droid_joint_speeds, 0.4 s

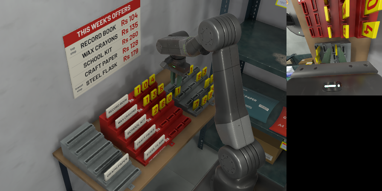R joints 22 36 83 0 62 71, 505 -245 153, 0 0 -100, 100 -4 0, 22. Torso joints 433. Base. Camera -133 760 1129, 48 -58 -67, -77 -64 0

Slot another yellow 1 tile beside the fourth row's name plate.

[0.11, 0.17, -0.07, 0.00, -0.10, -0.07, 0.80, 0.000, 0.000, 0.000, 0.000]
